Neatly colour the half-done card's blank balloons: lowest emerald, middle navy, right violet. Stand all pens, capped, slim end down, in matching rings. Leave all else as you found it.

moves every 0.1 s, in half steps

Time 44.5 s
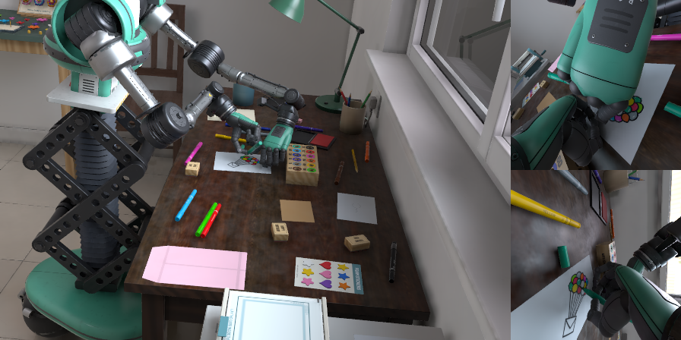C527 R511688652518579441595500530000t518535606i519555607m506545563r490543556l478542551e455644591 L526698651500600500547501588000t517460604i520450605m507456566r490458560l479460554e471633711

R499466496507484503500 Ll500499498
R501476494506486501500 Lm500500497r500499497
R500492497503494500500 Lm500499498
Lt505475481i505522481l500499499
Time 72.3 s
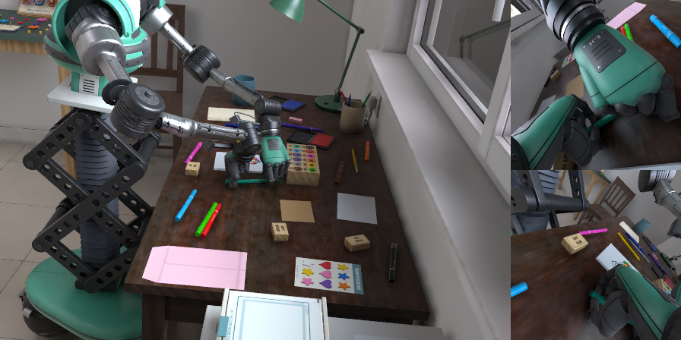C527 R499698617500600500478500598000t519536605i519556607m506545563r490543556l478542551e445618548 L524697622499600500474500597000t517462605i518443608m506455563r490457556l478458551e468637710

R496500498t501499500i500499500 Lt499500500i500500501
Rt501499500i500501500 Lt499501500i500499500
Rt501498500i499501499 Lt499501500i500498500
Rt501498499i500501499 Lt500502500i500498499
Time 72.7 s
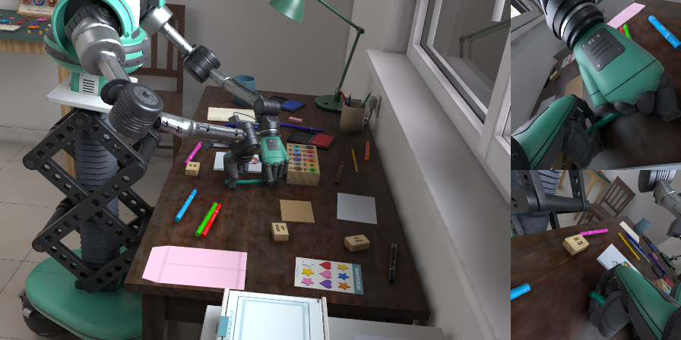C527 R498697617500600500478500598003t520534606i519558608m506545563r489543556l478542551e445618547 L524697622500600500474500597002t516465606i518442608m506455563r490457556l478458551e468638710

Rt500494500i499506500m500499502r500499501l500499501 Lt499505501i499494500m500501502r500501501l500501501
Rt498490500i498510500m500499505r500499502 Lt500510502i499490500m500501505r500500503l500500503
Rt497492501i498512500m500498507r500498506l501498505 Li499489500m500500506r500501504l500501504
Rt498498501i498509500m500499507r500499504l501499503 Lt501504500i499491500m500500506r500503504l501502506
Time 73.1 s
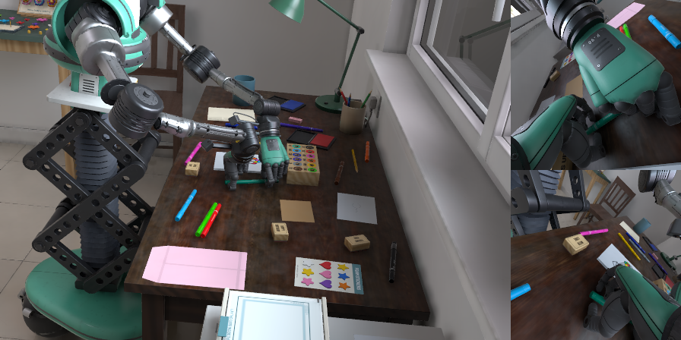C527 R498698617500600500478500598016t518524606i517567607m506544567r490541558l478541552e445618548 L524698622500600500474500597014t516473607i517433607m506456567r490458559l478458554e468638710

Ri499506500m500500506r501498504l501499506 Lm500500506r500502506
Ri499503501r501498503 Lt501498499i499498500m500501506r500501506l501502504
Rt500506498i501495499r500500504 Lt501494498i500506499m500501502r500500503l501500501
Rt500513495i502486495m500500498r500501501l500500499 Lt502489496i502512496m500500498r500499498l500500498
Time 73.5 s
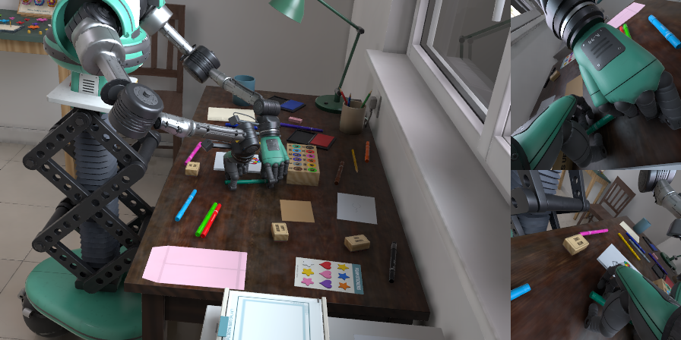C527 R498697617500600500478500598017t518526607i517572607m506544573r491539563l479540558e445618547 L524698622500600500474500597016t517473606i517428607m506456573r490460565l479461559e468638710

Rt502520491i504479490m500500497r500501498l500500498 Lt502484493i503517493m500500497r500500497l501500497
Rt502516493i503484493m500500497r500500497 Lt501488495i502512495m500500497r500500497l501500497
R500502500t500490503i499505504m500500503r500500503l500499502 Lt499510503i499493504m500500502r500500502l500500502
Rt499490503m500500503r500500503 Lt499512504i498492505r500499503
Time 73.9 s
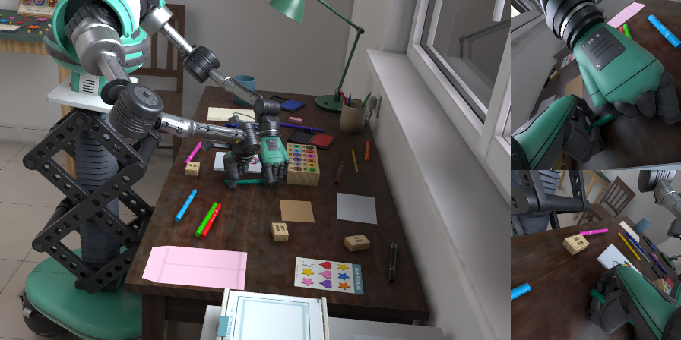C527 R498698617500600500478500598002t518536603i519561604m507544570r490540562l478540556e445618548 L524698622500600500474500597001t518463603i518439604m506456570r490460562l479461556e468638710

R500502500 Lt499514504i498490504
R500502500t499497502i499501502 Lt500505501i500497501m500500502r500500502l500500502
Rt500500501m500500499 Li500499500
R500502500r500500499l501501499 Lt500498499
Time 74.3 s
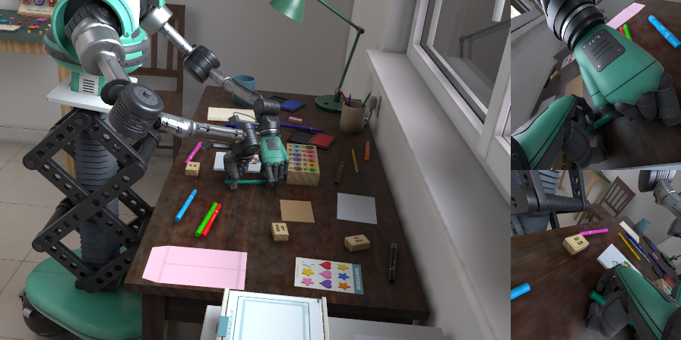C527 R498698617500600500478500598012t517527606i518564607m507544573r490540565l478539559e445618548 L524697622500600500474500597017t517476607i517431608m506456573r490459565l478461559e468638710

Li500501500
Lt500499500
hold
hold
hold
R500502500
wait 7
Rt500502500i500499500m500500499 Li499501500
Rm500500498r500501499l500500499
Ri500498500r500501498
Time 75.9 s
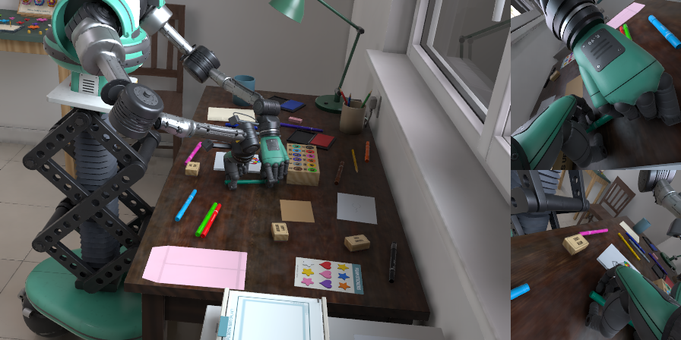C527 R498698617500600500478500598009t517529606i518563607m507544571r491541564l479540557e445618548 L524698622500600500474500597014t517474606i517433608m506457574r490460566l478461560e468638710

Rm500500498l500500498 Li499500501
Rt500501500
hold
Rt500501500i500499500r499500499
R499500498t500501500
Ri500498500
Rt500501500 Li499499500
hold
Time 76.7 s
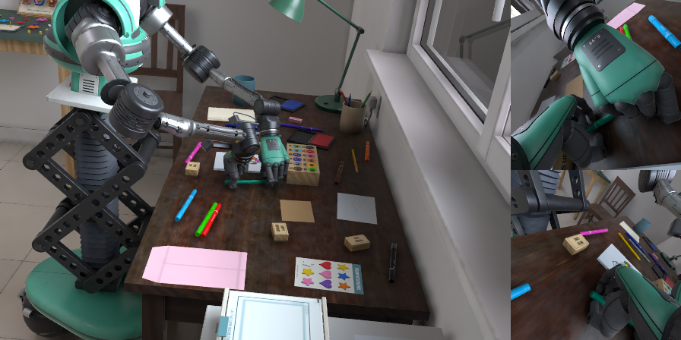C527 R498698617500600500478500598005t517532606i518560607m507543569r490541562l479540556e445618548 L524697622500600500474500597014t517474606i517433608m506457574r490460566l478461560e468638710

Rt500501500i500499500
L500500500
Li499499500
R500498500i500500501m500500501r500500501l500500501
hold
Rm500500502r500500502
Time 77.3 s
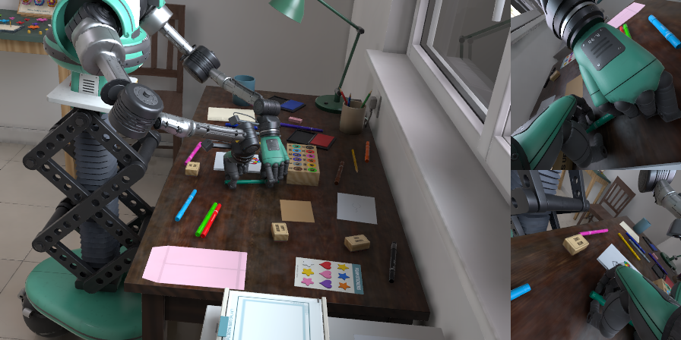C527 R498697617500600500478500598005t517532606i518560608m507543570r490541562l478540556e445618547 L524698622500600500474500597014t517474606i517432607m506457574r490460566l478461560e468638710

Ri500499500l501500501
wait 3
Rt500501500
Rm500500501
hold
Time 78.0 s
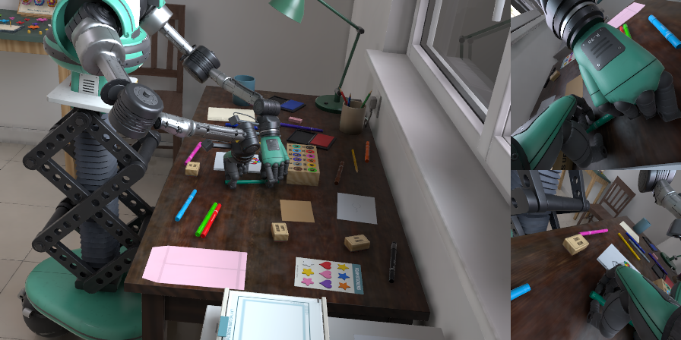C527 R498697617500600500478500598004t517533606i518559608m507543571r490541564l479540557e445618547 L524698622500600500474500597014t517474606i517432608m506457574r490460566l478461560e468638710

Li499500501
Ri500499500 L500498500
L500488500
L500476500
L500460500498500501500i500500499
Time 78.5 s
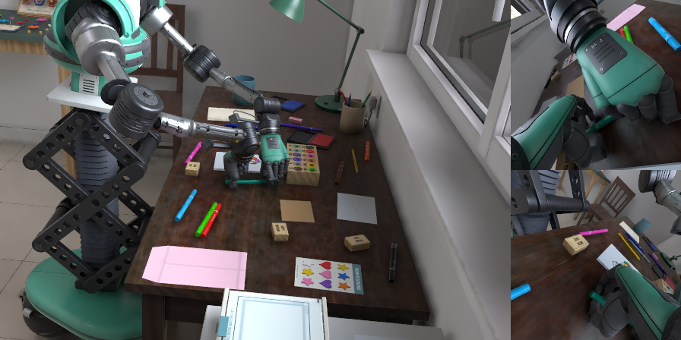C527 R498697617500600500478500598003t517533606i518559608m507543572r490541564l479540557e445618547 L524696622500600500475500597014t517474606i517432609m506457574r490460566l478461560e468637710

R500496500 L498448504496500505500
R501478502499504496500 L492436523492502513500
R504456502500506490500 L486430542487506519500
R510434503503504483500 L477434563484508519500
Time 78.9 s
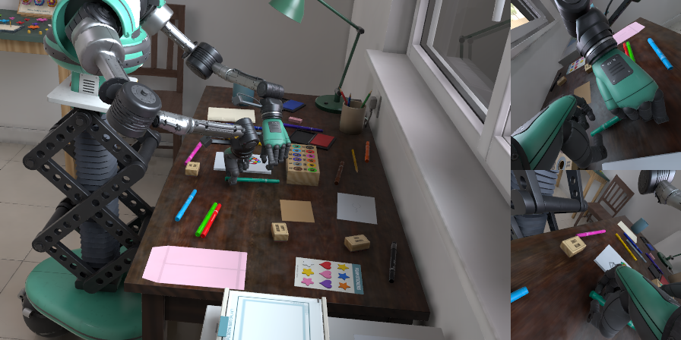C527 R499693617503600500481500598003t517533606i518559608m507543572r490541564l479540557e443616546 L522683626493600494476504597014t517474606i517432608m506457574r490460566l478461560e469636717

R517422503504500482500 L470440578486508515500
R528420505504500482500 L464448587488510511500
R535422507503500483500 L464454590490512507500
R540424508503500483500 L462460591492512503500
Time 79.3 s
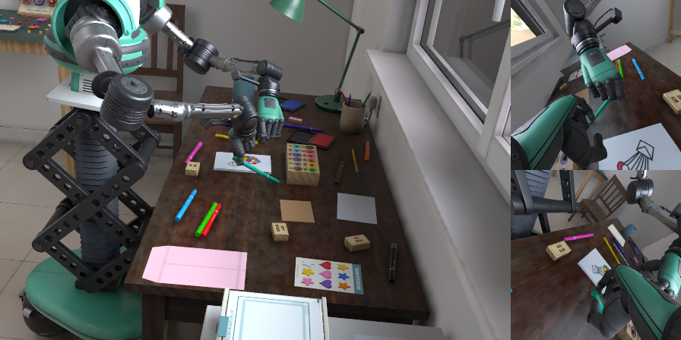C527 R504677618516599503481500598003t517533606i518559608m507543572r490541564l479540557e441611542 L516671642486598486482511598014t517474606i517432608m506457574r490460566l478461560e465637733

R536426506503500483500e505474494 L461462594496512501500
R521422505503500480500 L461464594497512500500
R507418503503500480500 L461464594499512498500
R498430501503500483500 L461464594499514496500
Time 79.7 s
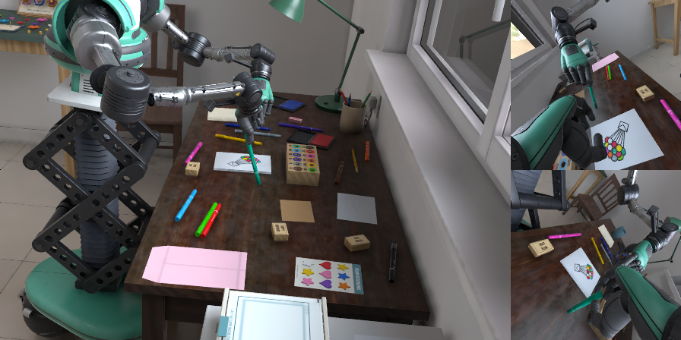C527 R510661619528596505481500598003t517533606i518559608m507543572r490541564l479540557e440606540 L508664661487598485490514599014t517474606i517432608m506457574r490460566l478461560e457636750

R499448498502500489500 L460464595501516494500
R500474500501500494500 L460466595504516495500
R500490500 L461466594505516494500
L460466592509518491500e459450566
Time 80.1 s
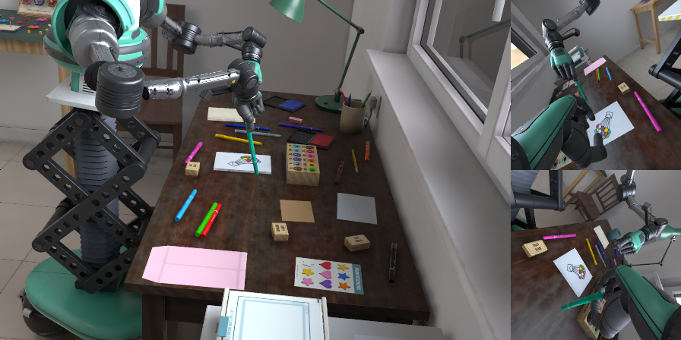C527 R510654619534594506481501598003t517533606i518559608m507543572r490541564l479540557e438604539 L500656680491599488501512599014t517474606i517432608m506457574r490460566l478461560e448630764

L462464591510520490500
L464464584510520490500
L467466575511520492500
L473474559513518493500
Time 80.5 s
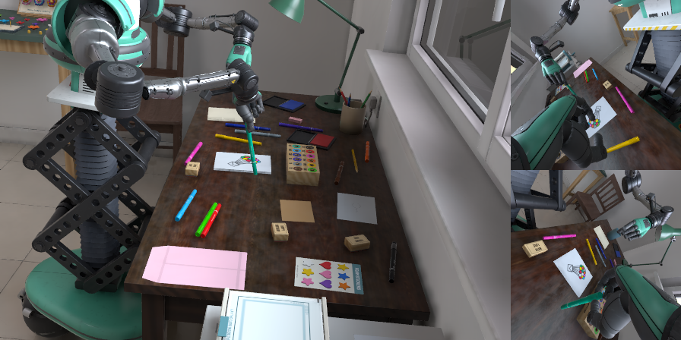C527 R509654619533594506481500598003t517533606i518559608m507543572r490541564l479540557e438604539 L492649697498600496516505599014t517474606i517432608m506457574r490460566l478461560e440619776

L481480543509514496500
L492488523
L496496508502502499500
hold
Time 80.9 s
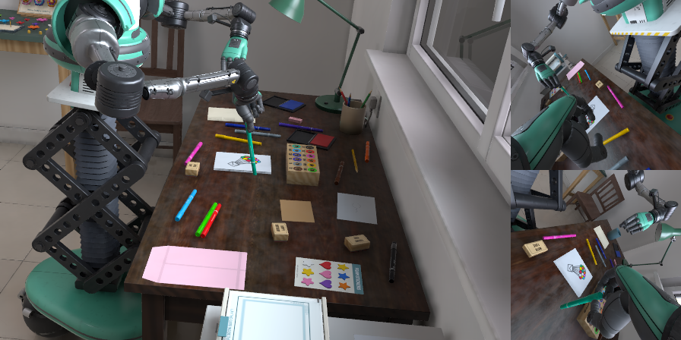C527 R510655619533594506481500598003t517533606i518559608m507543572r490541564l479540557e438604539 L490647703500600500522500598014t517474606i517432608m506457574r490460566l478461560e437614779

L500500500
hold
hold
hold
